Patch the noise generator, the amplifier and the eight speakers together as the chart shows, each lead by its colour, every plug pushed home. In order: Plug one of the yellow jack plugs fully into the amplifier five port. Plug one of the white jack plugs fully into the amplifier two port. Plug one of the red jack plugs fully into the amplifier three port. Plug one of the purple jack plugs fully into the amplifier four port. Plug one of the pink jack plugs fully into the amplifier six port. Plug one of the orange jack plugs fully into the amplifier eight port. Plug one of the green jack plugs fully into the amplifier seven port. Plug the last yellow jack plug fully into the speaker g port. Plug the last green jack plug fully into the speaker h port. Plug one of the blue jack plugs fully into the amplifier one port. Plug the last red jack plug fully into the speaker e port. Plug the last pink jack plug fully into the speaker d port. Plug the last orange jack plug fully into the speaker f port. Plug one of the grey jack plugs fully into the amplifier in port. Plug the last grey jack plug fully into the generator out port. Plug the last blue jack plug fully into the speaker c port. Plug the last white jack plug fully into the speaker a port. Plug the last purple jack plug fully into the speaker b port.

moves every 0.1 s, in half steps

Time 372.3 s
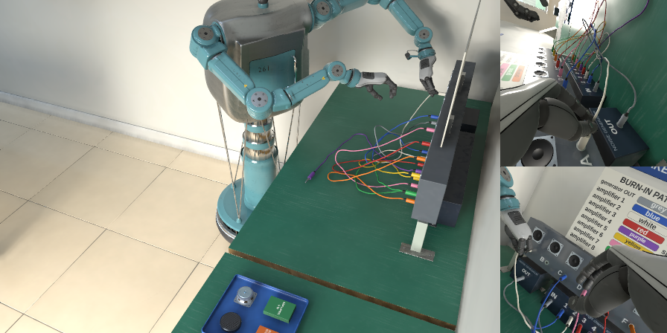C538 R613715620552584512584451478024t515527624i521567625m504566625e500705597 L673738661547585476544500590000t519462625i521447626m504448625e623660739

L501502498t497512499i500487499m500487501
Lt496512499i500484498m500489500
Lt496509499i500492498m500494500
Lt499503500i500498500
L499498502t500500501
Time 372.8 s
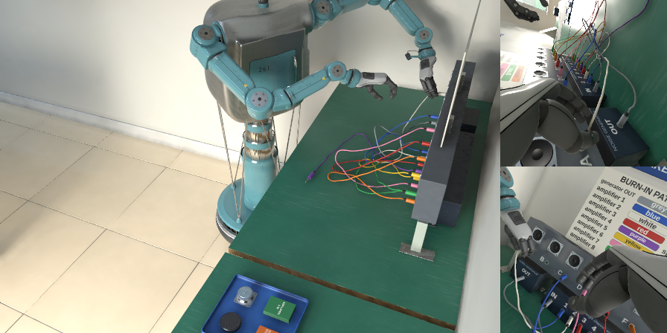C538 R613716620552584512584451478024t515527624i521567625m504566625e500705597 L673739661547585476544500590027t515475624i521433625m504434625e623661739

L495484502
L487466506t500498500
L477456511t500499500
L466450517e470470534
L445448527e455462547
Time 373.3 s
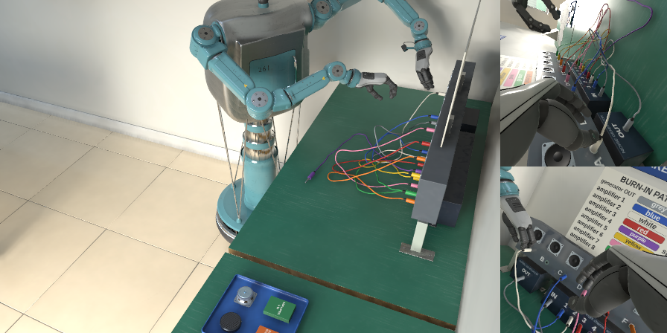C538 R613716620552584512584451478024t515527624i521567625m504566625e500705597 L667729664547585476544500590025t515473624i521434626m504434625e619655744

L427446537e441458555
L409456543e430454557
L402466547
L404476545
L412482542
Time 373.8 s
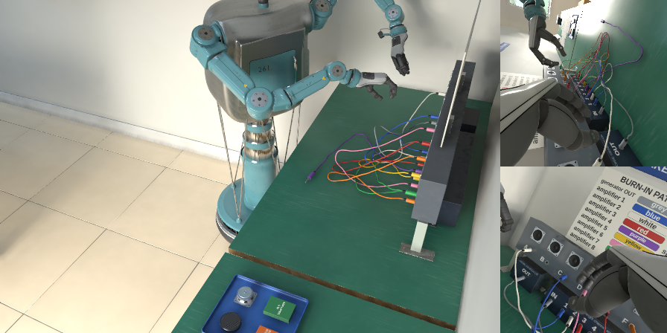C538 R613716620552584512584451478024t515527624i521567625m504566625e500705597 L643719676548585476544500590025t515473625i521434626m504434625e600644758

L432488533e436490536
L453490523e452498527
L476496512e474500514
Le492500504
L500500500
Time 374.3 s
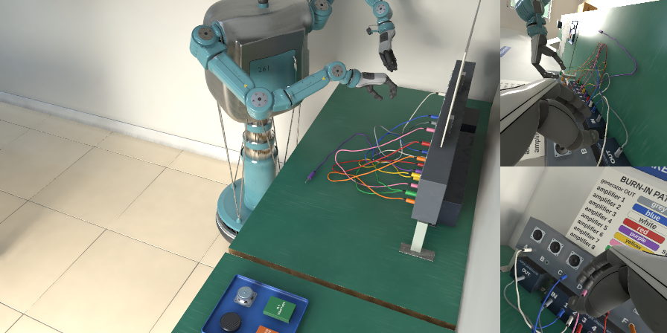C538 R613716620552584512584451478024t515527624i521567625m504566625e500705597 L635717680547585476544500590025t515473625i521434626m504434625e589642763

hold
hold
R480502490499500502500e484492479 L486506486501508503500
R457506478502500507500e465482455 L471514468502516505500
R429510461502500511500e444468432 L452522446504526506500
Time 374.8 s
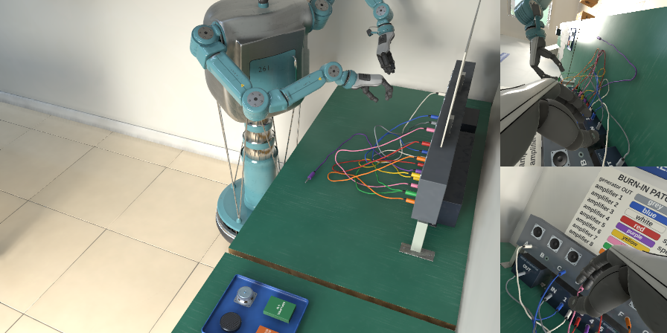C538 R607716617550586512586453477024t515527624i521567625m504566625e496704592 L631719675543586474551500586025t515473625i521434626m504434625e592642762

R409512451503500514500e425470427 L437528430505536508500
R392514445504500517500e410478432 L426530419507542511500
R385514442506500519500e401488444 L421534415508544512500
R384514440506500519500e397492455 L418534412509544510500
R384516440506500519500 L418534410509544510500
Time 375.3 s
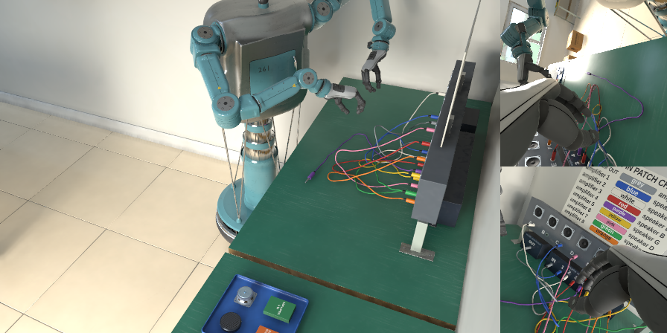C538 R578720602537592515591467475024t515527624i521567625m504566625e473699577 L610728653524592468580501560025t515473625i521434626m504434625e614646746

R384516440506498519500 L418534410509546510500
R384514440506498519500 L418534410510546508500
R382516439506500519500 L421534409511544506500
R382516439506500519500 L420534406511544506500e525676369
R382514439506500519500 L417534407511544504500
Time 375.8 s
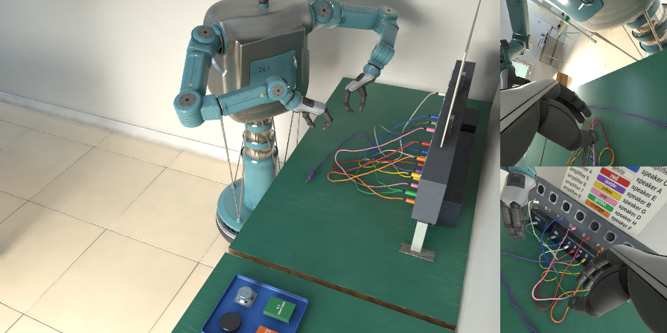C538 R547724587522596520595484474024t515527624i521567625m504566625e444693571 L588737630505596471597503524025t515473625i521434626m504434625e630685718

R384514440506498519500e401460508 L415534407512546502500
R389514442506498519500e409462515 L415536409514546503500
R399514445504500517500 L413534408514546503500
R420512457503500514500 L413534408513546500500
R443508470503500510500 L413534408511546498500
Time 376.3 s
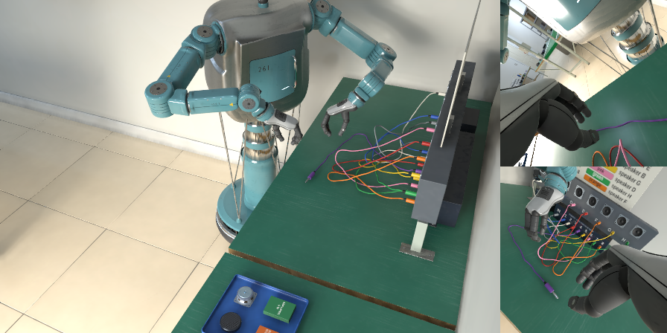C538 R521728574508597524597498474024t515527624i521567625m504566625e422685575 L566747606494599484598504483025t515473625i521434626m504434625e620706675

R470504484 L415534409511546498500
R489502494501500503500 L416536409511544498500
L424538418510538497500
L436542431508532495500
L455546454506522496500
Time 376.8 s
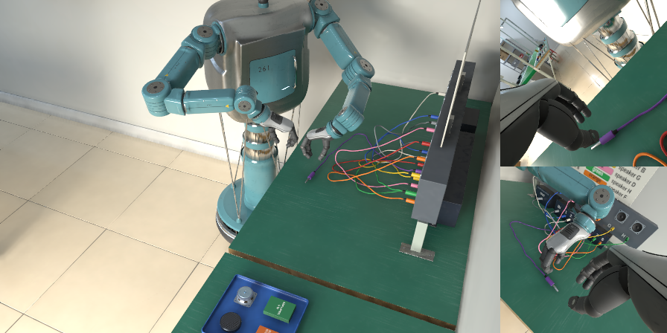C538 R518728573507597524597500474024t515527624i521567625m504566625e420684576 L546757586493600497586505450025t515473625i521434626m504434625e591704641

L477548476501512498500
L495538492
hold
hold
L500500500
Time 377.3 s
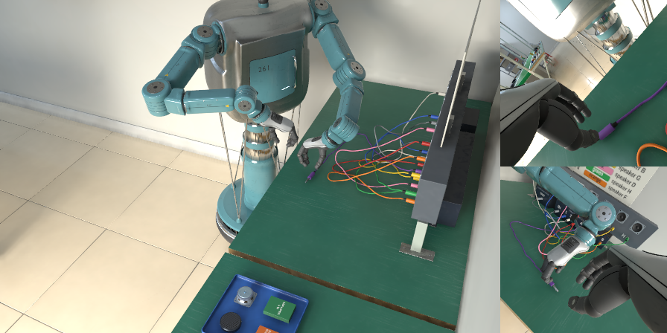C538 R518728573507597524597500474024t515527624i521567625m504566625e420684576 L545763584493600497585504447025t515473625i521434626m504434625e582703636

hold
hold
Le494508500
Le488518504
Le483520504
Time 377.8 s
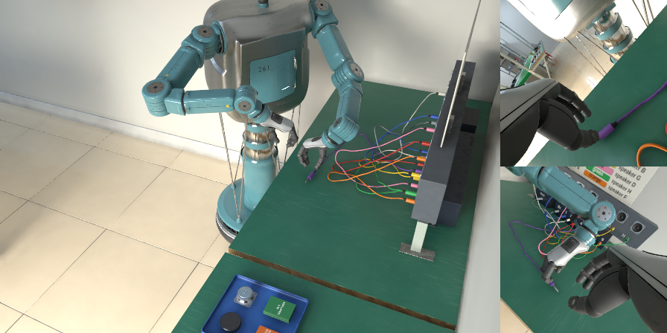C538 R518728573507597524597500474024t515527624i521567625m504566625e420685576 L545763584493600497585505447025t515473625i521434626m504434625e581705637

L500500500e482520504
Le479518505
hold
hold
hold
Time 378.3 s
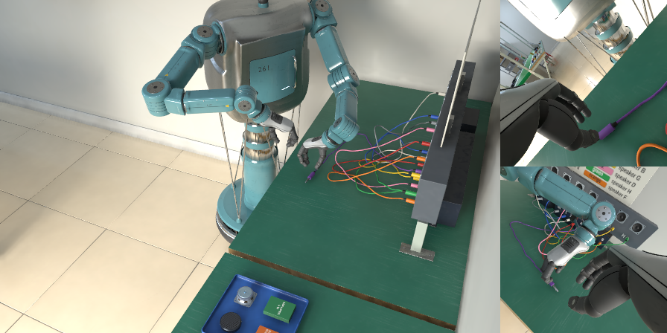C538 R518728573507597524597500474024t515527624i521567625m504566625e420684576 L545763584493600497585504447025t515473625i521434626m504434625e577708638

L501516503
L502532505500502500500
L504542506502504501500e494496493
L503540503e493490491
L504532501501502498500e492492493
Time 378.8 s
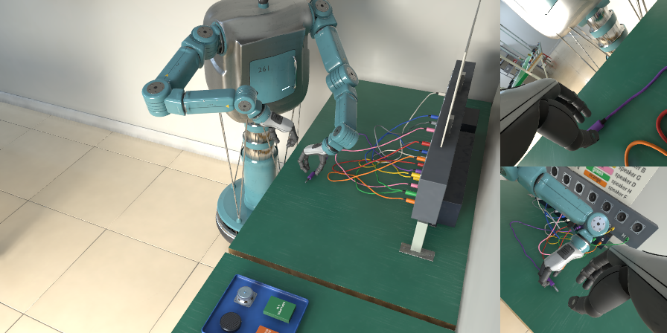C538 R518728573507597524597500474024t515527624i521567625m504566625e420685576 L545771585493600498584505446025t515473625i521434626m504434625e576708637

L502524501e493492497
L501520503e493496495
L500516500e493496497
L500510500e494498498
Le496500499
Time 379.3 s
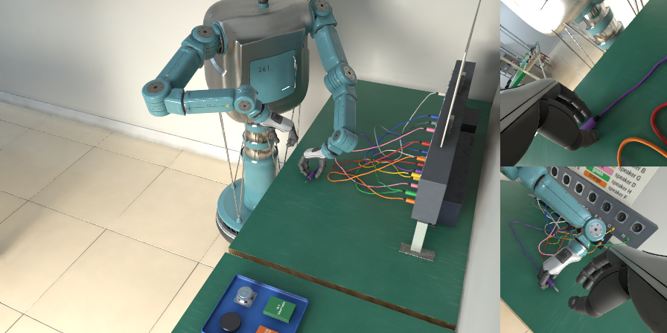C538 R518728573507597524597500474024t515527624i521567625m504566625e420685576 L546775585494600498584504445024t515472624i521434626m504434625e574706636

R500500500
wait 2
Lt500496500i500505500m500505500
hold
Lt500495500i500506500m500505500
Lt499495500i500506500m500505500
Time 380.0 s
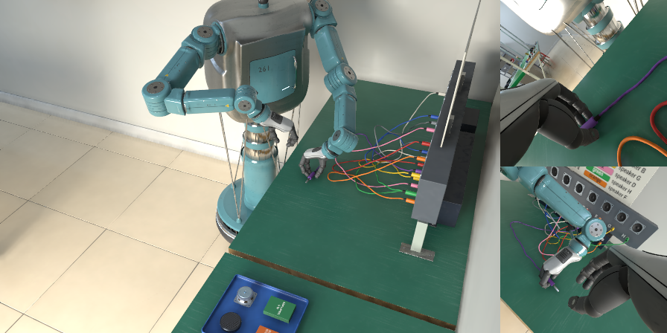C538 R518728573507597524597500474024t515527624i521567625m504566625e420685576 L546775585494600498584504445017t516471625i521439626m504439625e574706636

Lt499494500i500506500m500505500
Lt499493500i500506500m500505500
Lt500492499i500507500m500505500
Lt500496499i500503499m500501500
Lt501489496i500506497m500502498
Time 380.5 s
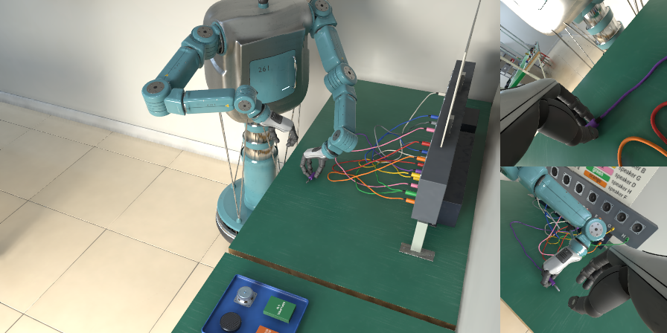C538 R518728573507597524597500474024t515527624i521567625m504566625e420685576 L546775585494600498584504445011t515469625i521444627m504444626e574706636

Lt501482494i499510495m500504497
L499506502t502478492i499513494m501505497
Li499512495
L497494501t502479493
L499476502m500505498e523498506
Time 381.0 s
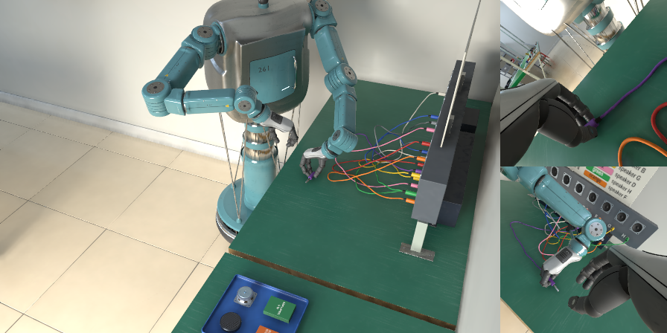C538 R518728573507597524597500474024t515527624i521567625m504566625e420685576 L546774585494600498584504445008t515467625i522445625m505443625e574707636

L500452500e540488506
L502434501e547478505
L499442502e537480505
L499470502
hold
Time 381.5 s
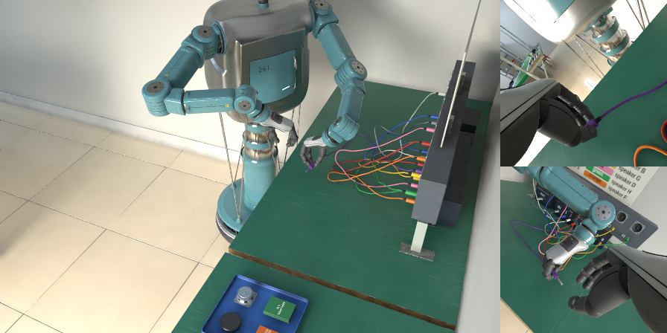C538 R518728573507597524597500474024t515527624i521567625m504566625e420685576 L546762586494600498584504445008t515467625i522444625m504443625e583703637

hold
hold
L519494511500490500500
L544488525500480500500
L575480545499466502500
L594474558499456502500
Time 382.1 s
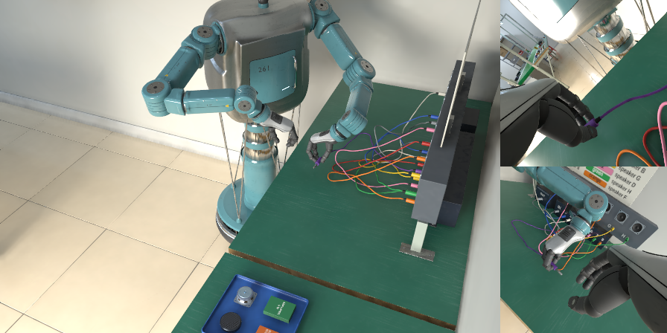C538 R518728573507597524597500474024t515527624i521567625m504566625e420685576 L554760590494600497590504457008t515467625i522444626m504443625e596706645

L608470566500450500500t503480493i498513495m500506497
L611468569500448500500e602496621
L613466570500448500500e589484627
L615466570501448503500e574476628
L615468570501448503500e560468627
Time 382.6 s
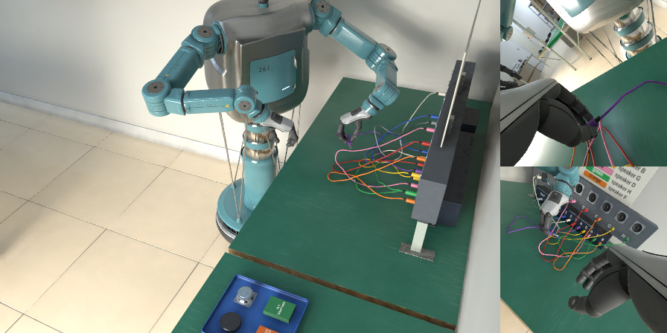C538 R518728573507597524597500474024t515527624i521567625m504566625e420685576 L583751608496600493600504503008t515467624i520444626m504444625e621705678

L615470570500446500500e549458627
L615468570500446500500
L615468570500448500500
L615468568500448500500
L615468568502446501500
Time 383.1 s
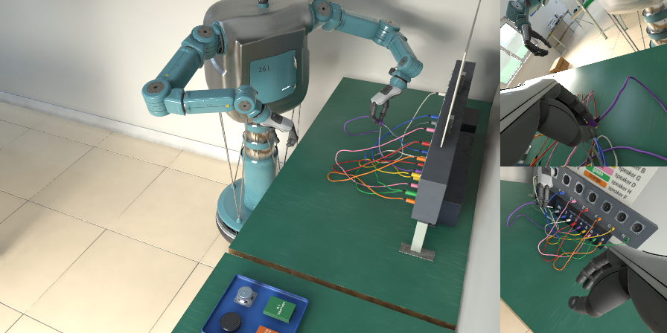C538 R518728573507597524597500474024t515527624i521567625m504566625e420685576 L613743626499600492587505550008t515467625i520444626m504444625e630692709

L614466568502446501500
L614468568501448498500
L614470568501448498500
L612472561501450498500
L603488538500462500500
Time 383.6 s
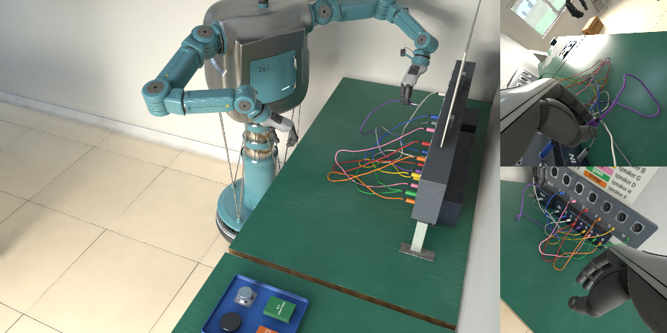C538 R518728573507597524597500474024t515527624i521567625m504566625e420685576 L643734644503600493554505584008t515467625i520444626m504444625e629671728

L591504514500476500500
L572516495500488500500
L554520486
L528514487
hold
